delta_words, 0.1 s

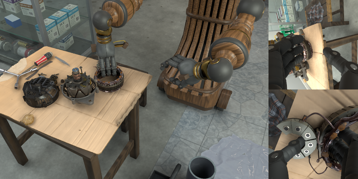R -131 719 917, 1 100 -1, 19 -1 -98, 36, tips 0 -24 144, 23 38 146, 0 29 147, -23 34 146. L 125 633 779, -55 54 64, 35 84 -42, 39, tips 0 29 145, 23 -28 146, 0 -28 147, -23 -28 146. Camera 1242, -1 68 74, 100 2 0

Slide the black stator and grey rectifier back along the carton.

R left 20 away 11 ccw 5 tipleft 1 close 15t500519494i500489499m500486497r500488498 L right 0 open 1t500500501i500500500m500500500r500500500
